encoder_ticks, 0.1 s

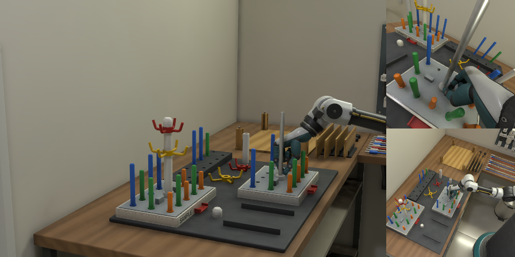R joints 27 10 77 16 -63 18, 609 -274 56, 10 31 -95, 96 -27 2, 0, tips 27 43 121, 18 47 120, 7 45 64, -10 42 57, -22 41 51. Torso joints 440. Base. Camera 850 1311 541, 1 -98 -22, -100 -1 0
2356,2162,2926,2234,1331,2257,0,27,43,121,18,47,120,7,45,64,-10,42,57,-22,41,51,440,0,0,2048

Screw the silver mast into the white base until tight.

2359,2158,2921,2232,1334,2256,19,16,20,125,15,72,126,7,44,70,-10,40,66,-21,39,56,439,0,0,2048
